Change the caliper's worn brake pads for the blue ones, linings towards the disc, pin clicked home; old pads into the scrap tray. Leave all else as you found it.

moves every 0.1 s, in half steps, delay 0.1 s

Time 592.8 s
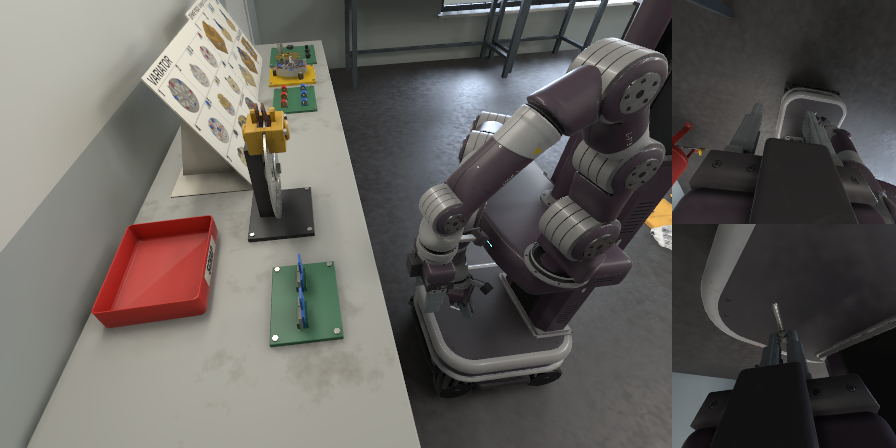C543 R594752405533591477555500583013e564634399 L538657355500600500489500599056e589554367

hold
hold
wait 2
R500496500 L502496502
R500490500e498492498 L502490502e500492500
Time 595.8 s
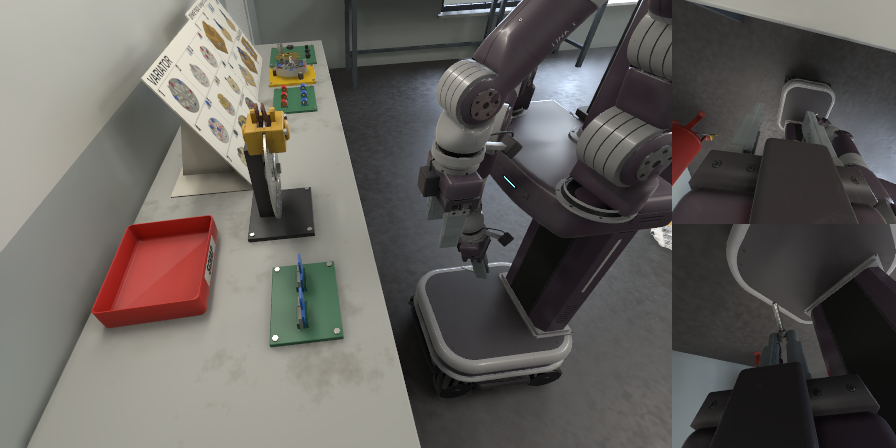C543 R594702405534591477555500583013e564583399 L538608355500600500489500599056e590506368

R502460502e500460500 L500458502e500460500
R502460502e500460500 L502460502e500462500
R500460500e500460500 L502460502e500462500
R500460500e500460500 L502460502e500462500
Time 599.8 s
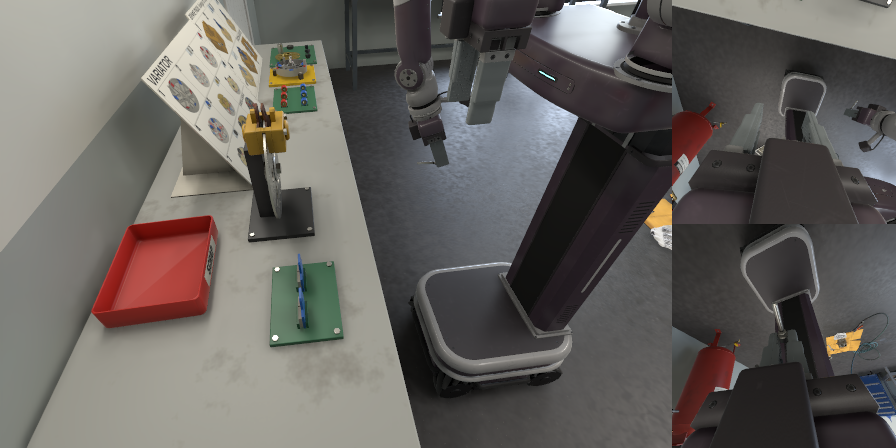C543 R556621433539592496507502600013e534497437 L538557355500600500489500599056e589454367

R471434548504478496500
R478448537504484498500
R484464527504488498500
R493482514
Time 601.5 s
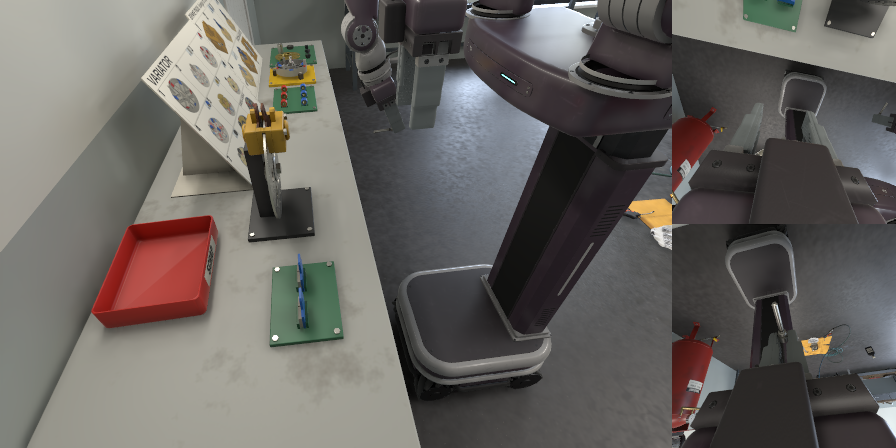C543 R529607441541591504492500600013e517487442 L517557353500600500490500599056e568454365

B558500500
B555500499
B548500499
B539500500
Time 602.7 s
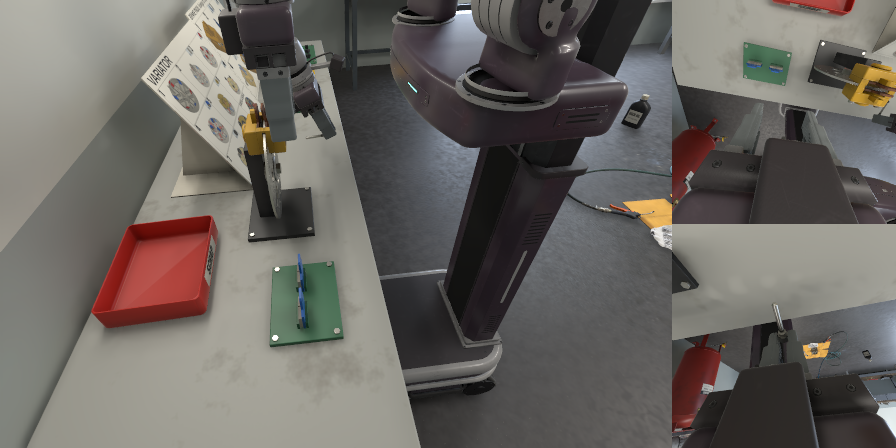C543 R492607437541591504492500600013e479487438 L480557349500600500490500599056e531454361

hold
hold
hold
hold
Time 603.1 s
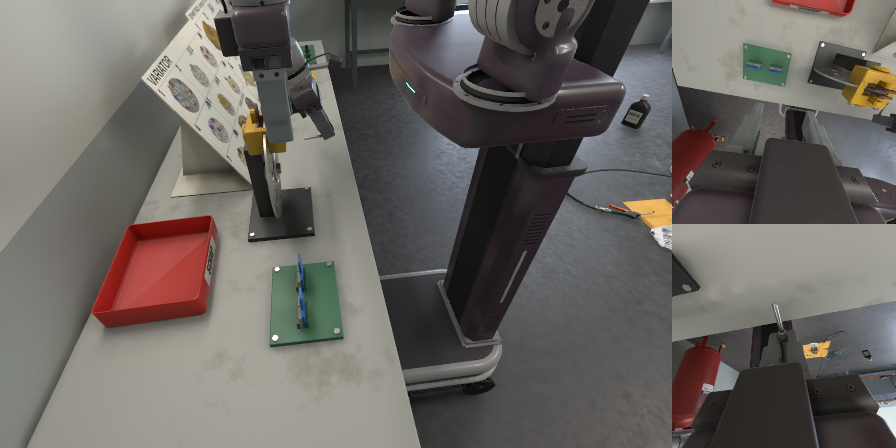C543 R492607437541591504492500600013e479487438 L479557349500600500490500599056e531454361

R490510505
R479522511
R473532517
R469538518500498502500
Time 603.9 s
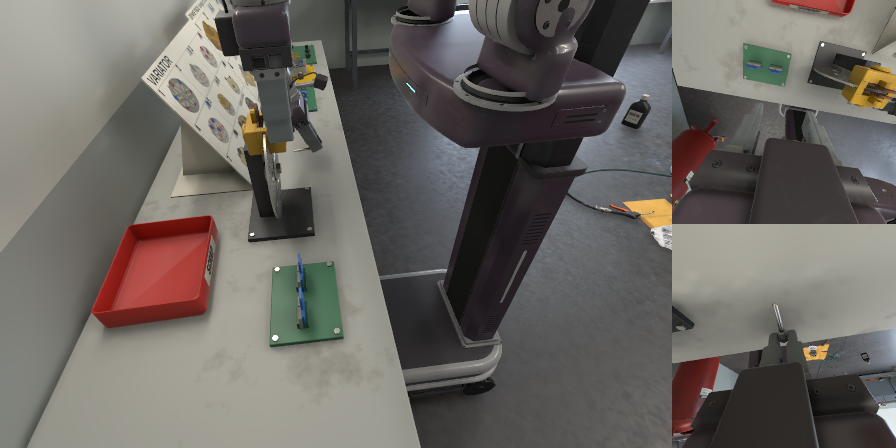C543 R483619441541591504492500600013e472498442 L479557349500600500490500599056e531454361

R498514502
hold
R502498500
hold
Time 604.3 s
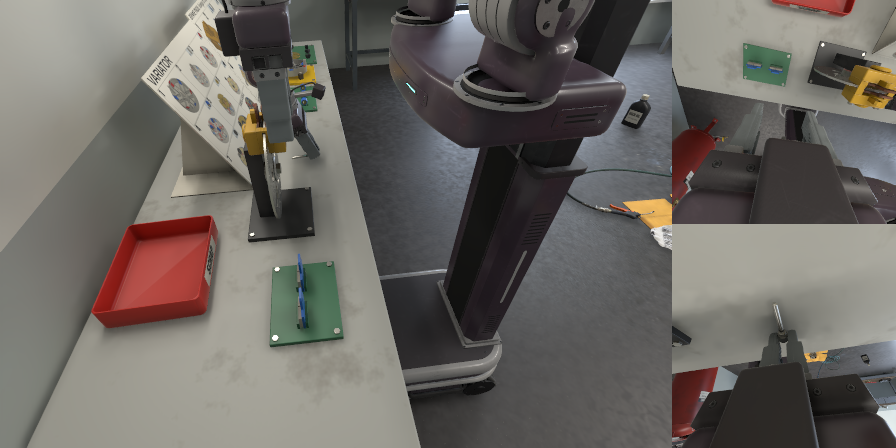C543 R482623441540591504491500600013e470502442 L479557349500600500490500599056e531454361

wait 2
R502500500
R502502500
R502504500
R502504502
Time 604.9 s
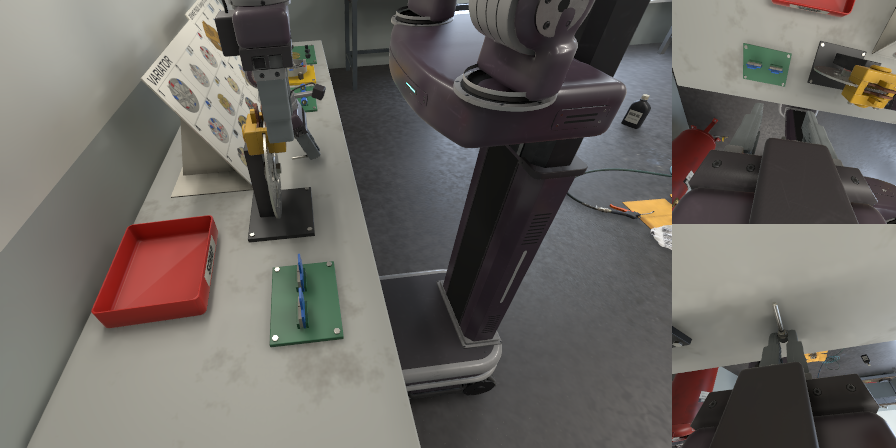C543 R482623441541591504491500600013e470502441 L479557349500600500490500599056e531454361

R502504502
R502504500
R502504500
hold
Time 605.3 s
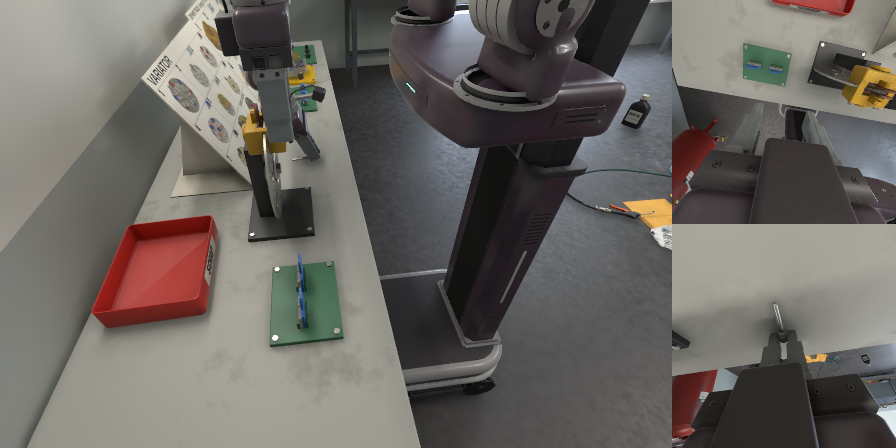C543 R482625441541591504491500600013e470504441 L479557349500600500490500599056e531454361

R502502500
R502504500
R502498500
hold
hold
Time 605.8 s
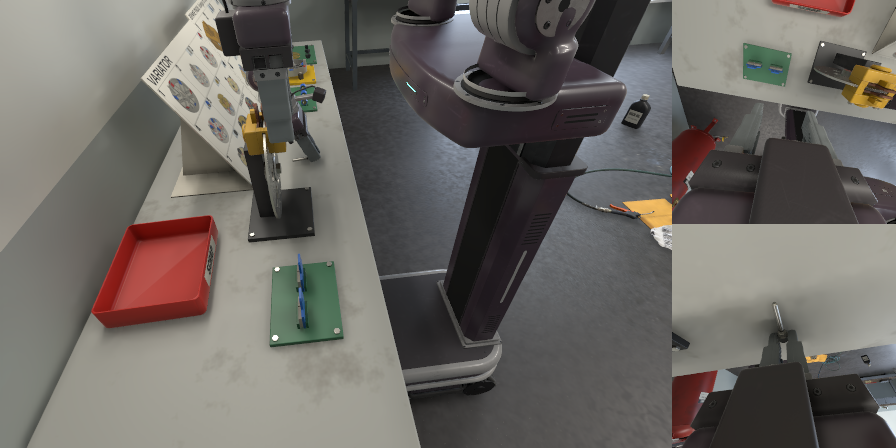C543 R482625441540591504491500600013e470504441 L479557349500600500490500599056e531454361

hold
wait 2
R500498502500500500524
hold
hold
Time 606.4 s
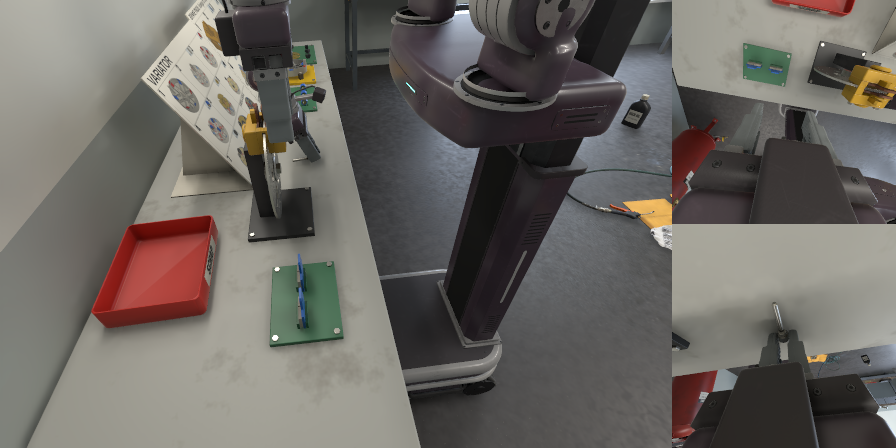C543 R482625441541591504491500600037e470504441 L479557349500600500490500599056e531454361

R502500500
hold
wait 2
R502498500497500510500
R502498500497502522500
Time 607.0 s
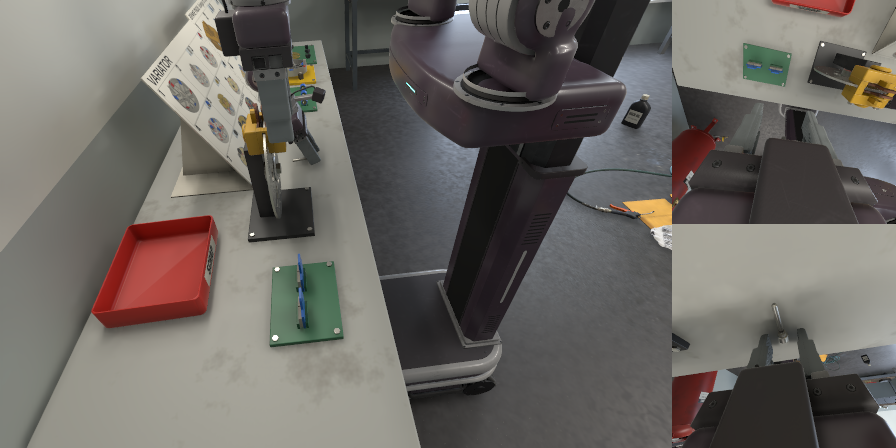C543 R482625441540592504492500600037e470503441 L479557349500600500490500599056e531454361

R502496500496502530500
R502494498496502532500
R498494498499502528500
R500496504501500520500
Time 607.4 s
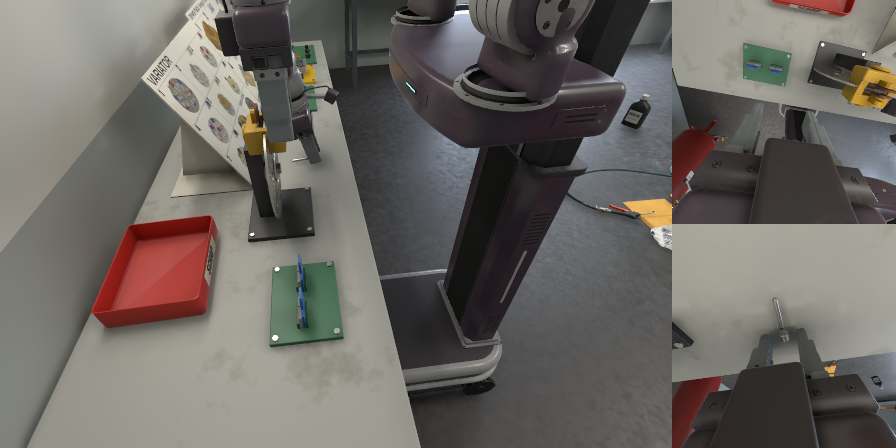C543 R482624441520598501493501600037e472498440 L479557349500600500490500599056e531454361

R502496504499500516500
R508498502497500512500
hold
hold
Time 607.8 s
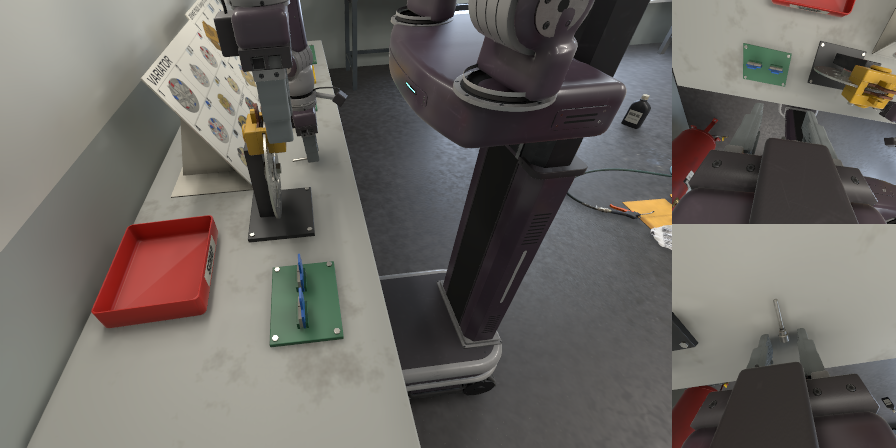C543 R481624441509600500493500600037e481497442 L479557349500600500490500599056e531454361

hold
hold
R504510502
R504518502500498502500
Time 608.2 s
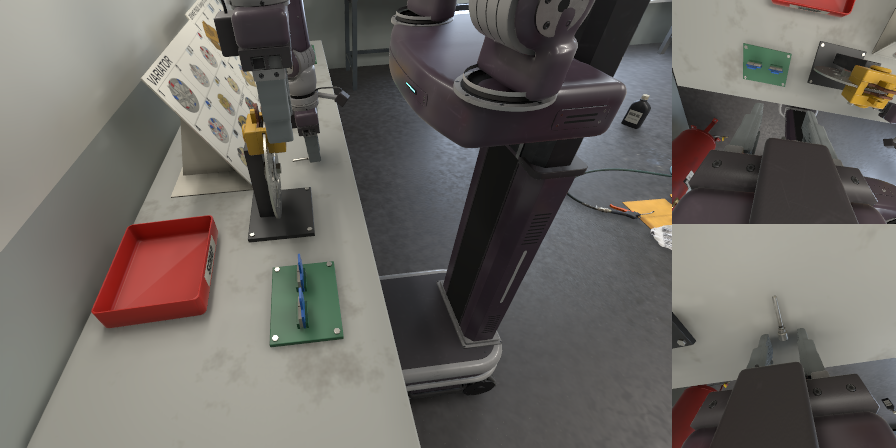C543 R481624441509600500493500600037e480498442 L479557349500600500490500599056e531454361

R504514502
hold
R502502500500500498500
hold
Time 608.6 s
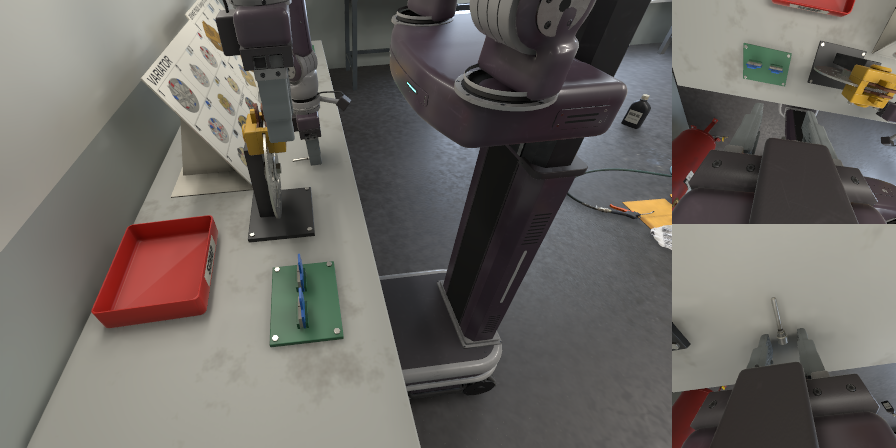C543 R482626441508600501492500600037e481500442 L479557349500600500490500599056e531454361

hold
R502502500500500500464
hold
hold
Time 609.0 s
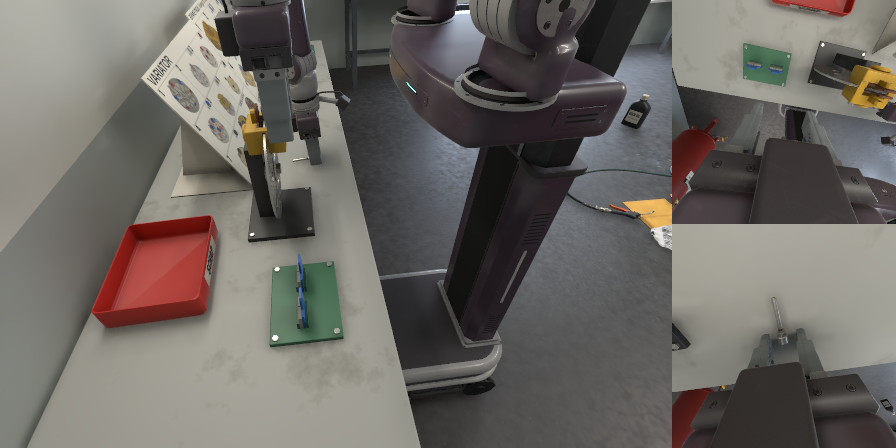C543 R482626441508600501492500600013e481500441 L479557349500600500490500599056e531454361

hold
hold
hold
R502482502
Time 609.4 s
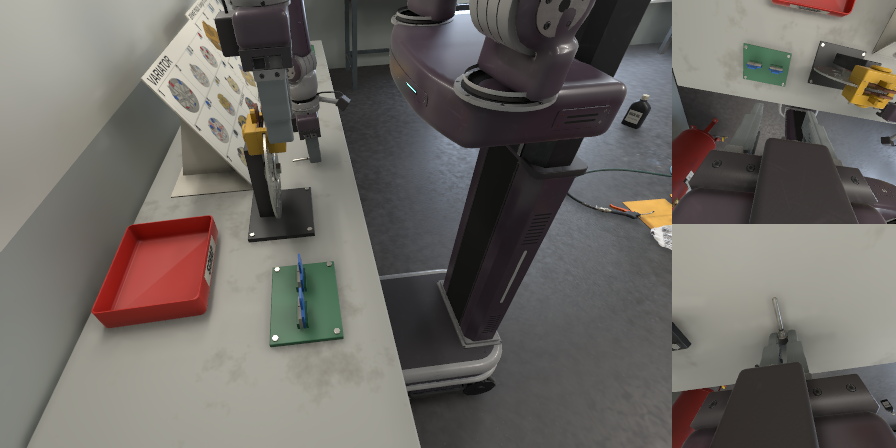C543 R482626441509600501492500600013e481500442 L479557349500600500490500599056e531454361

R502460502 L502498504
R500438502 L497496518
R504426500 L494494534
R508428498500500500500 L492494546
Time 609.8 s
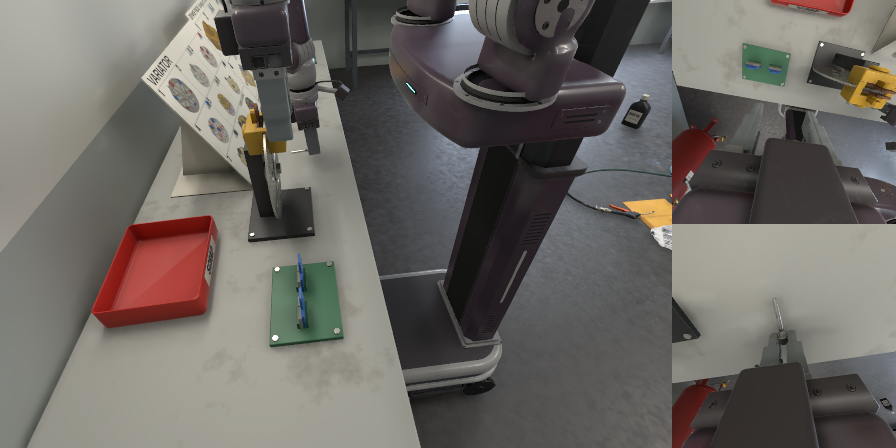C543 R481616441508600500492500600013e481488442 L478556352500600500490500599056e531454362

R512438497500500502500 L489494550500502500500
R512440495500500502500 L487494553
R517428491500500502500 L485492565
R523412489500500504500e576422506 L480492581e485504525
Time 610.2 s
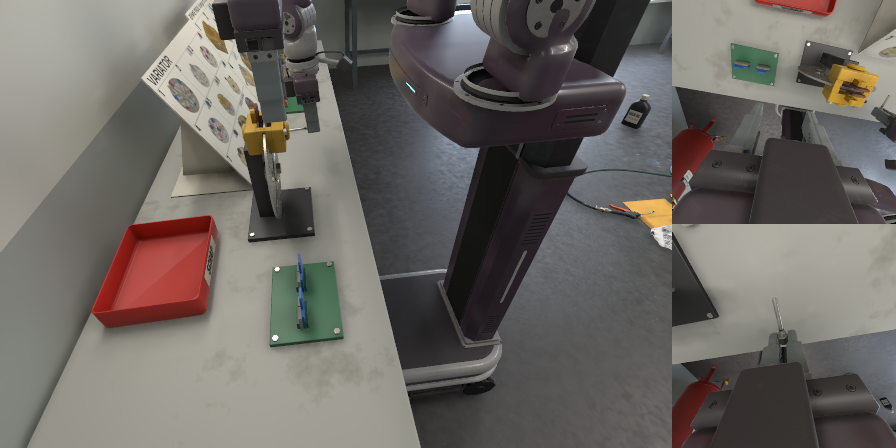C543 R483604440507600500492501600013e485477442 L476555361500600499490501600056e530454365

R523402487502500504500e603420514 L477496587
R528400491502500504500e617424524 L479504585502502500500
R523404489502500504500e607432526 L480512577
R521420489500500504500e593454527 L481528565
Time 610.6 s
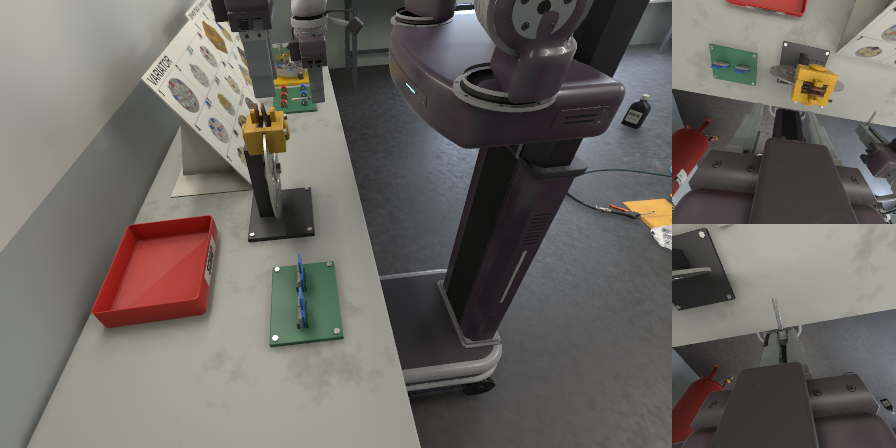C543 R487584438502600500492500600013e505460445 L471555379500600499491501600056e525456371

R512438493e573470524 L484530545
R508456494500500500500e551482519 L489524527
R506478496e528492509 L495514514
R504492496e508498502 L500504504
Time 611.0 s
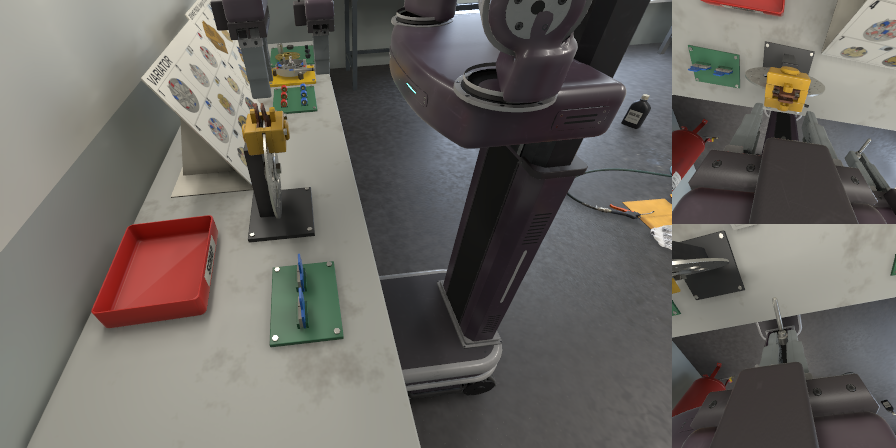C543 R490570436500600500492500600013e522452450 L467561389500600500491500600056e518460376

Re500498500
hold
hold
hold
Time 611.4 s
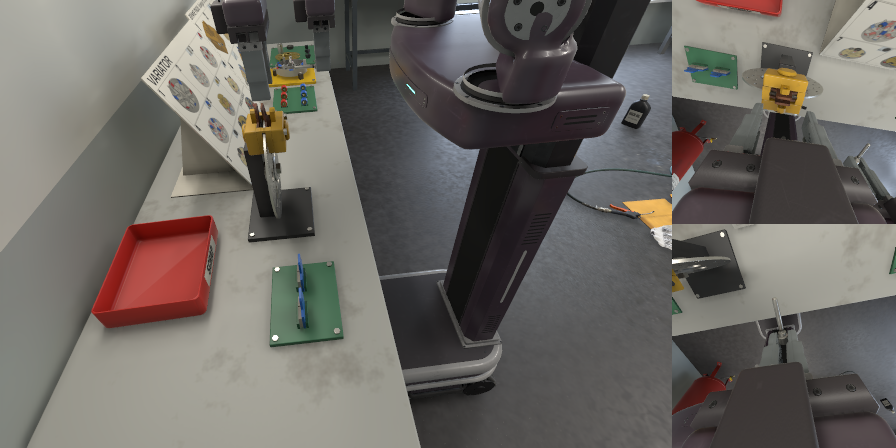C543 R490570436500600500492500600013e522452450 L467561390500600500491500600056e518460376

L500512498500500500484
R502498500 L498524498
L496534498
L494536498
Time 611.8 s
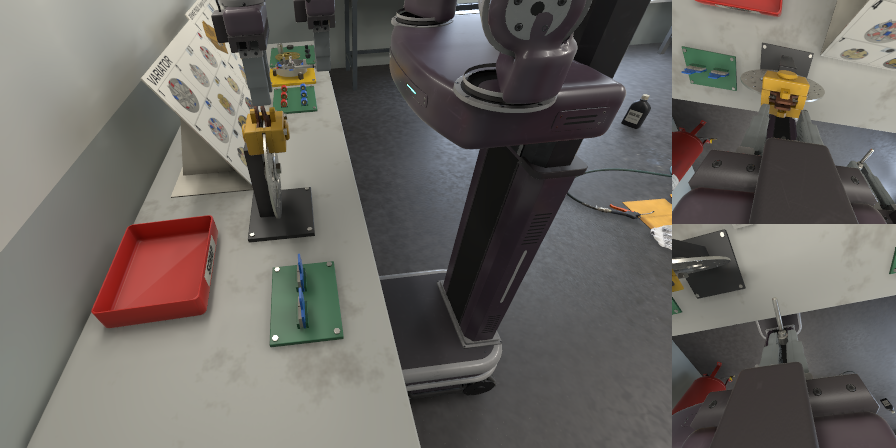C543 R490570436500600500492500600013e522452450 L466566389501600500491500600040e515462376

L496530498500498502500
L498522498
L502510498
L502502500
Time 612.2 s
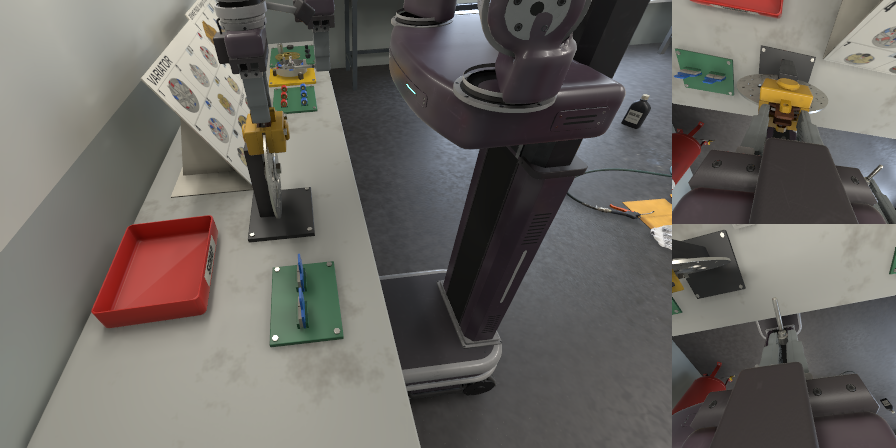C543 R490570436500600500492500600013e522452450 L465571389500600500490500600040e512465377

hold
hold
L502498500500500500460
hold
hold
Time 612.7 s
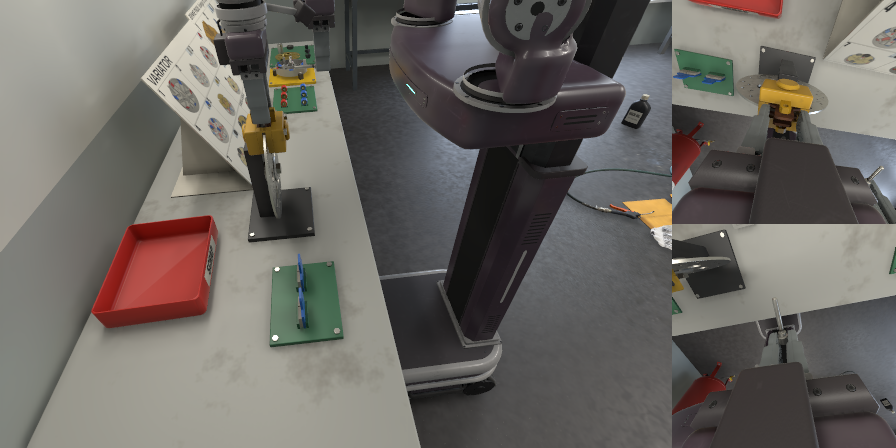C543 R490570436500600500492500600013e522452450 L465571389500600500490500600023e512465377

hold
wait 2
L502478500
L502454500
L502434500
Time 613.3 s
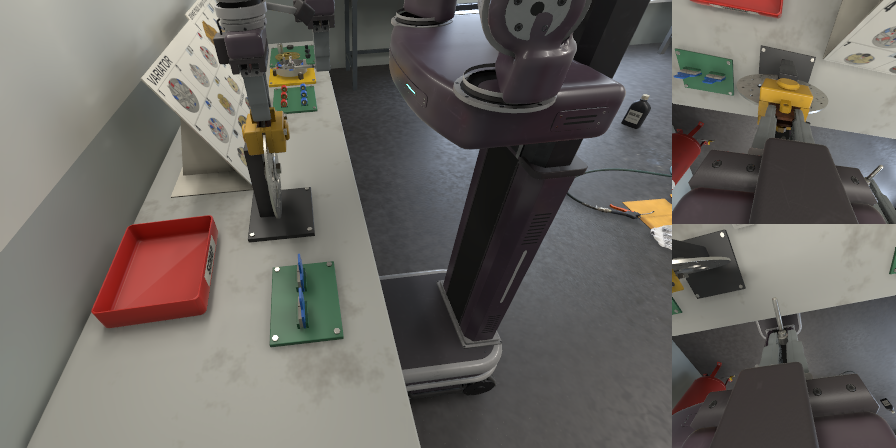C543 R490570436501600500492500600013e522452450 L465570389500600500490500600024e513464377

L504426496
L503430474498500504500
L503442448498500508500
L502464422499500512500
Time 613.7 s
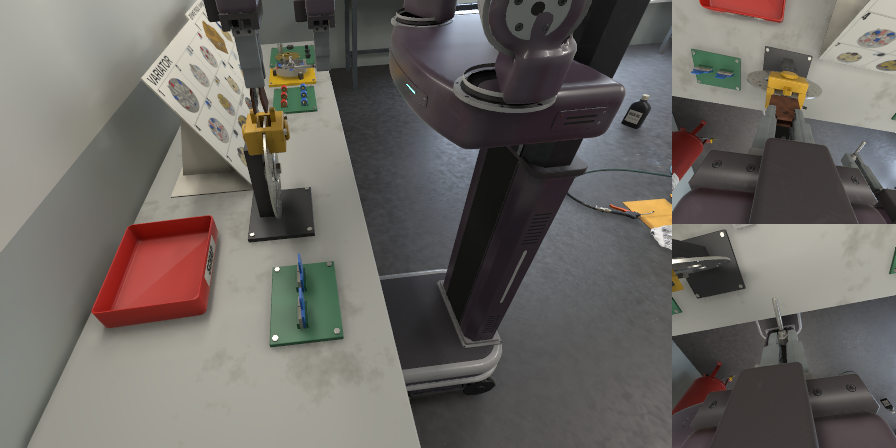C543 R490570436501600500492500600013e522452450 L465554385497600500490500600024e524457373

L499486404499500516500
L483512405497500520500
L462534418495498520500
L445552443495498518500
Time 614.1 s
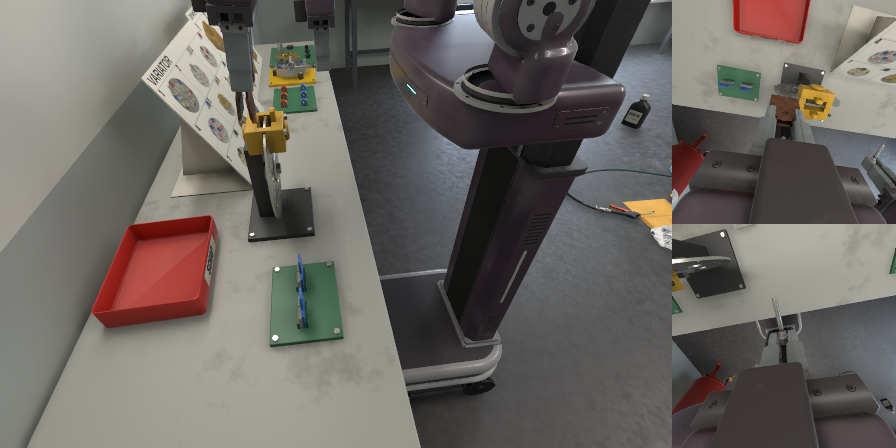C543 R490569435500600500492500600013e522452450 L464552368487599500490499600024e528456367

L432564464497500516500
L427570476497500516500
L427572480497500516500
L427572482497500514500
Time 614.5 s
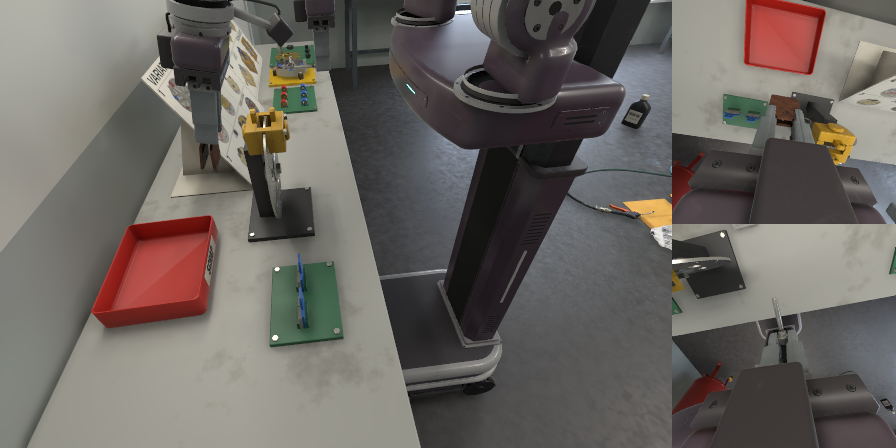C543 R490570436500600500492500600013e522452450 L448568358475597497489500599024e510466363

L427570482499500514500
L429570480499500516500
L429570480497500516500
L433564482497500514500
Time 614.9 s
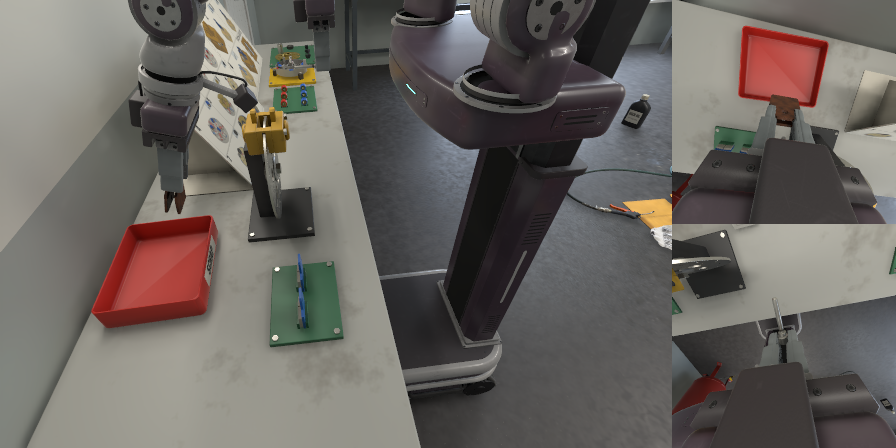C543 R490570436500600500492500600013e522452450 L432584354466594496490500599024e495480360

L439558485499500514500
L454544490499500512500
L470528492
L486512497500500504500
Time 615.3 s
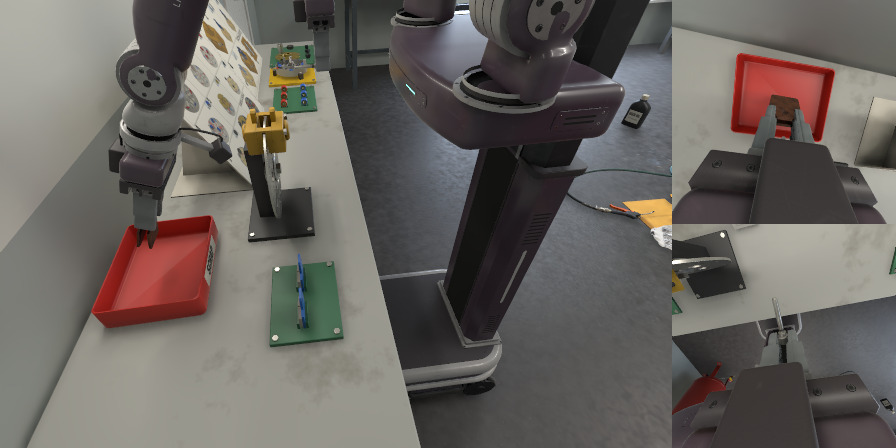C543 R490570435500600500492500600013e523452450 L420595350459591496489500599024e488491358

hold
hold
hold
L500502500
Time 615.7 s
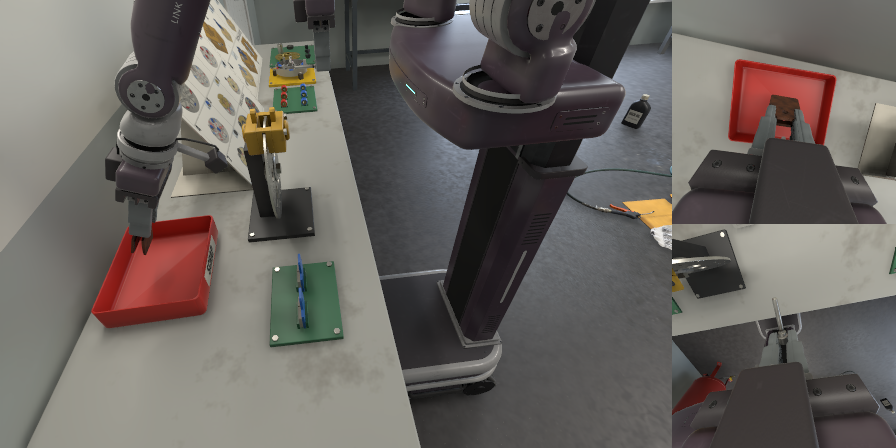C543 R490570436500600500492500600013e522452450 L419596350458591496489500599024e487491358

L498518500
L498538500
L496554500
L496562500
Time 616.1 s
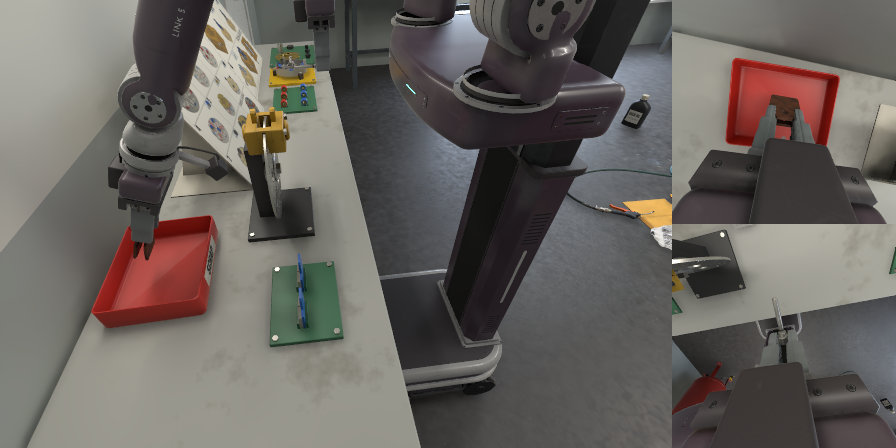C543 R490570436500600500492500600013e522452450 L418603350459591496489500599024e484498358

L496554502
L498540502
L500520502
hold
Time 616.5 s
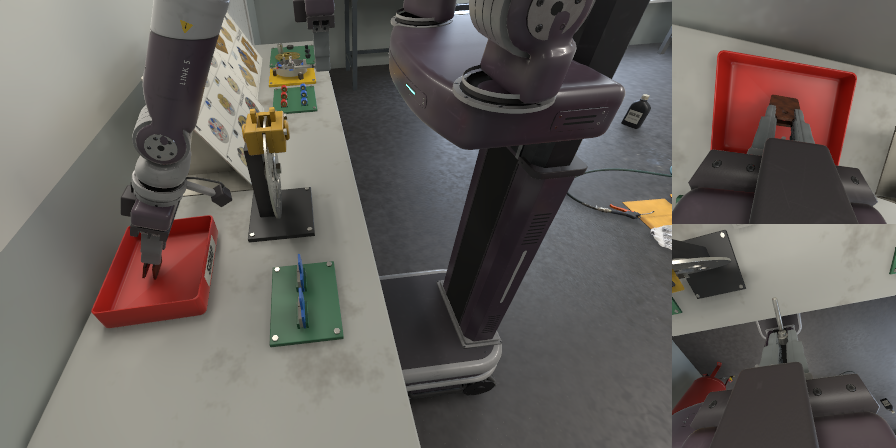C543 R490570435500600500492500600013e522452450 L416613350459591496489500599024e482505358

hold
L502496500500500502532
L502498500
hold
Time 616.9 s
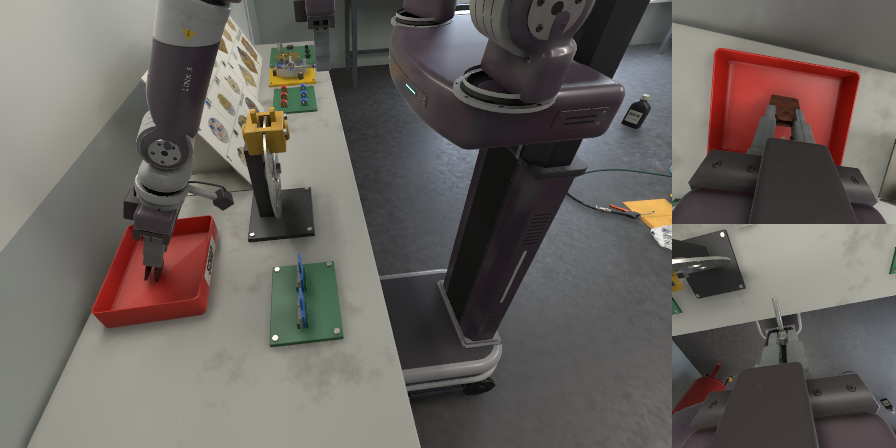C543 R490570436500600500492500600013e522452450 L416614350458590496489500599053e482506358

hold
hold
hold
L504494500
L506476500
